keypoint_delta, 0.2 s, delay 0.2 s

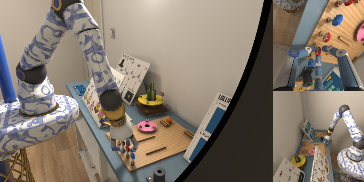R -34 487 616, 19 95 24, 85 -28 44, 23, tips 0 -20 146, 17 10 147, -17 9 146. Base. Camera 1345, 0 37 93, 100 0 0

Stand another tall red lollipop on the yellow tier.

R500500500520493510480506490t500506500i493496499m506497500 B500500500
